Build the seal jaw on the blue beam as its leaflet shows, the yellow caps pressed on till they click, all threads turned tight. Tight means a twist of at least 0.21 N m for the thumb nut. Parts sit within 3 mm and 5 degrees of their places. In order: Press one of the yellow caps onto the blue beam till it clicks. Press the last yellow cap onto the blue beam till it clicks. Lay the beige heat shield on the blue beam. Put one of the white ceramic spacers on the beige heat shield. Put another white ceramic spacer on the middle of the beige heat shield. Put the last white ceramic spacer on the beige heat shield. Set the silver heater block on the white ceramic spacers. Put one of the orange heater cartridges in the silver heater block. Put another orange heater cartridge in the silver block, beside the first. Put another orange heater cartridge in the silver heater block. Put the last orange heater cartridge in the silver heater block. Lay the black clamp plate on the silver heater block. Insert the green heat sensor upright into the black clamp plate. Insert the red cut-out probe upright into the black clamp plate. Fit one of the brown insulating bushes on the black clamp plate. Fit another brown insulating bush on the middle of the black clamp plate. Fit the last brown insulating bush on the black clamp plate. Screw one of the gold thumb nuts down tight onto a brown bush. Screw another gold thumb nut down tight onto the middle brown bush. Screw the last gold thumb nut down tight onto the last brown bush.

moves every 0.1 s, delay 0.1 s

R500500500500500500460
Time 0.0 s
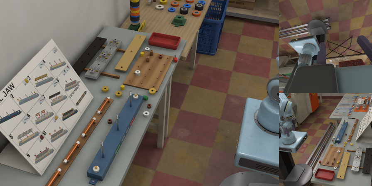C541 R584668583500600500534500594072e620608510

R493503497500498500460
R481508492500496500460
R469515487500495500463
R462521485500494500500
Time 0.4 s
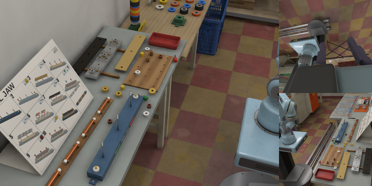C541 R579670581500600500531500595044e619608510

R459525483500494500500
R458527483500494500500
R459528483500494500500
R459529483500494500500
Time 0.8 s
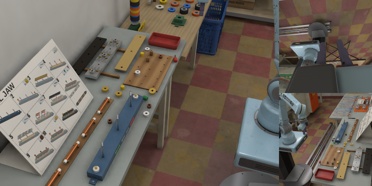C541 R561681573501600500521500598026e613609512

R460528484500495501500
R460529484500495501500
R459529484500495500500
R459529483500495500500
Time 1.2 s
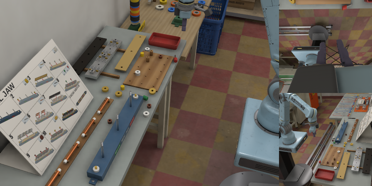C541 R543694566501600499513501599026e602613516

R460529483500495501500
R461529484500494501500
R461529484501494500500
R461530484501495500500
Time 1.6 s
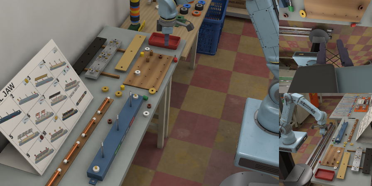C541 R528705559500600499506501600026e589619518

R461530484500495500500
R461530484500495500500
R461530484500495501500
R461531484500495501500
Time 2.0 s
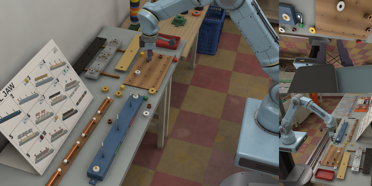C541 R511719552501600500498500600026e575628520

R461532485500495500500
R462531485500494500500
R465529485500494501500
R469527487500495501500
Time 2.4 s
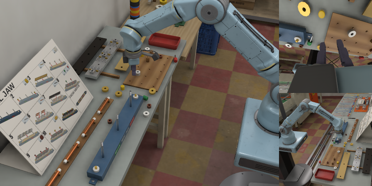C541 R492734544501600500488500599026e560641520

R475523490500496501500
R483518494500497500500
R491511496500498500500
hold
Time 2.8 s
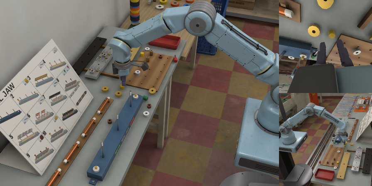C541 R482743539501600500483500598026e551652519

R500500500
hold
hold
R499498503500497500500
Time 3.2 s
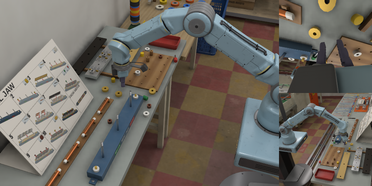C541 R482744539500600500482500598026e551653519

R496496506500493500500
R493496510500489500500
R491497514500486500500
R491499517500484500500
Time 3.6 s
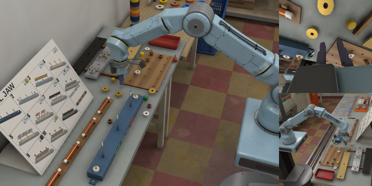C541 R480742542501600500473500596026e550655521

R490500517500484500500
R489501516500484500500
R490502517500484500500
R491504515500486501500
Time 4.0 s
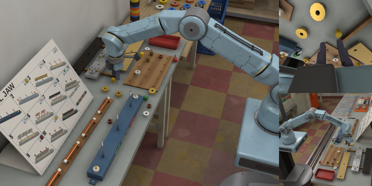C541 R475742550501600500448501585026e548661526

R493505510500488501500
R496504507500492500500
hold
hold
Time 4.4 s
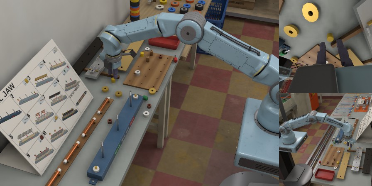C541 R473744554501600500436501576026e546668529

hold
R500504500
R500508500
R500511500
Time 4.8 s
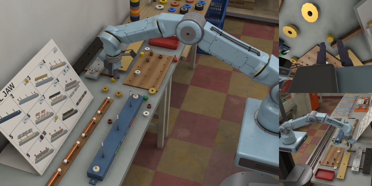C541 R473745554500600500436500577026e546668529

R500512500
R499510500
R498508501
R498505501
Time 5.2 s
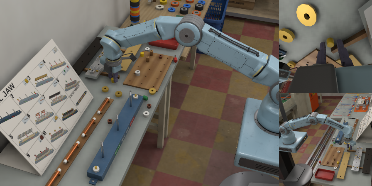C541 R472750554500600500436501577026e545670530

R499503502
hold
hold
R500500500500499500483
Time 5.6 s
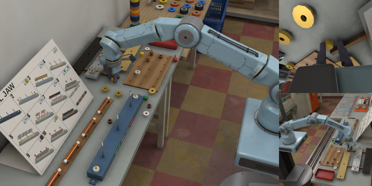C541 R472751555500600500436501577026e545672530

hold
hold
hold
R500498500
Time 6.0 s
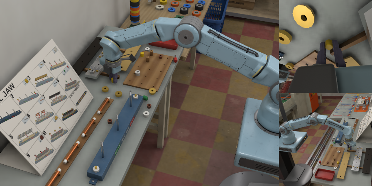C541 R472751555501600500435501576017e545672530

R500491500
R500482499
R502470496
R505461492
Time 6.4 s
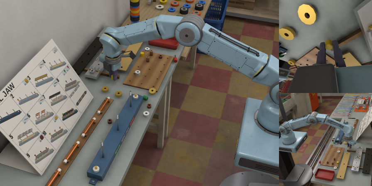C541 R472746554500600500435501576017e546670530

R510456484500498500500
R514457475500496500500
R514460467500495500500
R513463462500494500500
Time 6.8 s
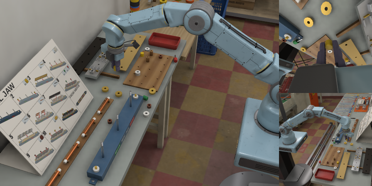C541 R477727546500600500432500574017e551655525

R511467457500492499500
R508471454500491499500
R504475451500490500500
R502479449500490500500
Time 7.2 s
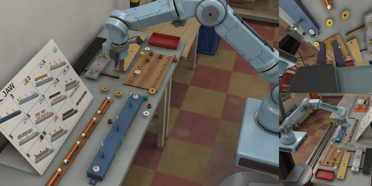C541 R481713527500600500424500565017e559641516

R500484448500489499500
R497488447500488499500
R495491446500488500500
R494494445499488500500
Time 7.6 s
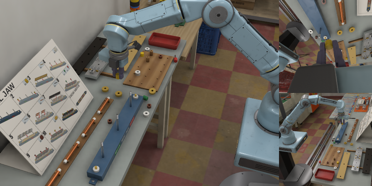C541 R481707507501600500415500553017e561636506

R492499446499487500500
R490503446500486500500
R489505447500487500500
R489508446500487500500
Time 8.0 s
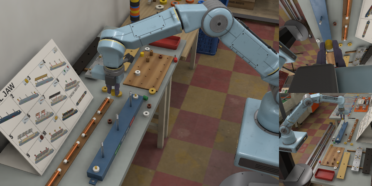C541 R478706480501600500405501532017e557639495

R487512447500486500500
R487515449500486500500
R486519450500486501500
R486522451499486501500
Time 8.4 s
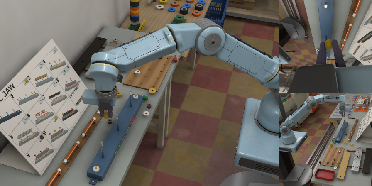C541 R473712457501600500401501512017e550648483

R487526455500487500500
R487530459500487500500
R488532466500489500500
R491532475500491500500
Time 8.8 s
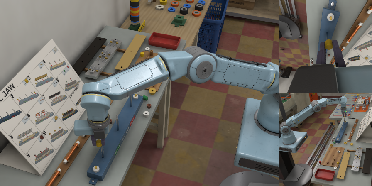C541 R467724438501600500400501492017e543664470

R494529484500493500500
R497525490499495501500
R498518496
R499512498
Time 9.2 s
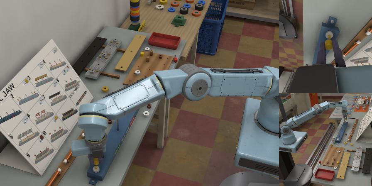C541 R465735431500600500402500483017e540677464

hold
R500501500
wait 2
R500501500
R499503500
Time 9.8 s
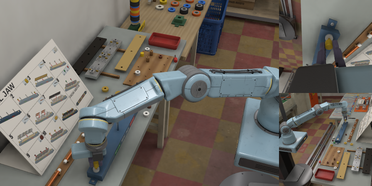C541 R465738431500600500401500483017e540678463

R498505500501499499500
R499506500
R500507500500500500500
R500507500
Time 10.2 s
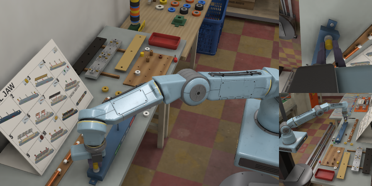C541 R464739431501600501402501482017e539681463

R500507500
R500506500
R500507500
R500508500
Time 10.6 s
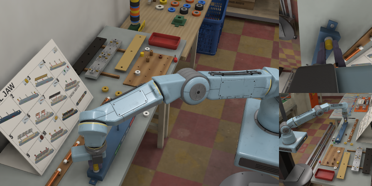C541 R465741431500600500402500482017e539681463

R500505499
R500503499
R500500499
R500498499
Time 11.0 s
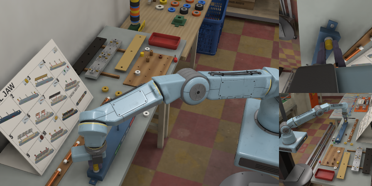C541 R464742431500600500402500482017e539681463

hold
hold
R500498499500500500510
R500498499500500500507
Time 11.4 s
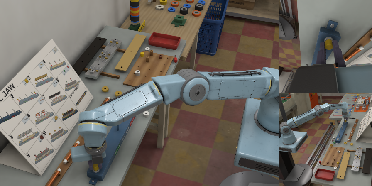C541 R464742431501600500402501482017e539681463

hold
hold
R500497500
R501494500
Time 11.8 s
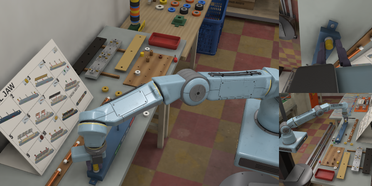C541 R465741431501600500402501482024e539682463

R502485502500502500500
R503473504500504500500
R506463511500507500500
R511458519500510500500
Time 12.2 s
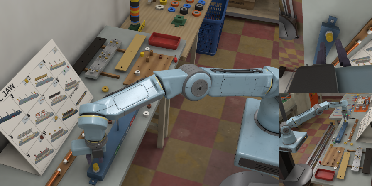C541 R466732432501600500401501486024e540677464

R515461529500514500503
R520467536500516500500
R523475543500518500500
R524481546500518500500
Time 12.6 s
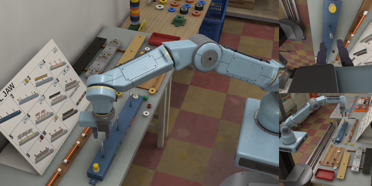C541 R473717446500600500400500508027e547656473

R524487547500518500500
R525491549500518499500
R524495549500518499500
R523498549500518500500
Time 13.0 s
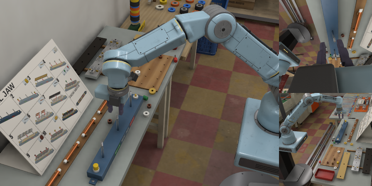C541 R483712468500600500407501536027e558639487

R524499550500518500500
R524501552500518500500
R522503550500517500500
R522505551501517499500
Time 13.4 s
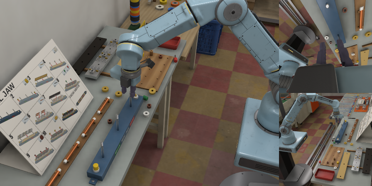C541 R493712490500600500420500560027e567629497

R521506550500517499500
R520507551500517500500
R520507551500517500500
R519509551500517500500
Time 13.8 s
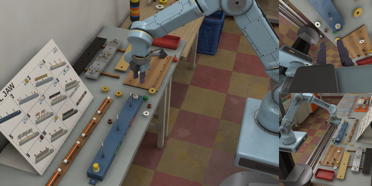C541 R502714512500600500438500578027e574625505

R518510551501517500500
R518511552501517500500
R516512551500517500500
R514513552500517500500
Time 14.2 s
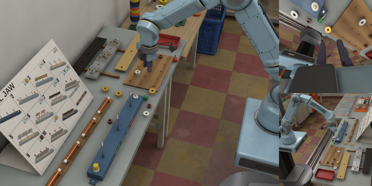C541 R509718532500600500458500591027e576625513

R513514553500518500500
R512514552500518500500
R510515553500517500500
R506516552500517500500
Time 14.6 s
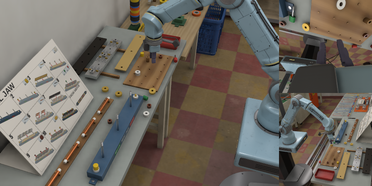C541 R515725558500600500486500599027e575629523

R503518553500517500500
R499518551500517500500
R494519551501517500500
R486520548501515500500
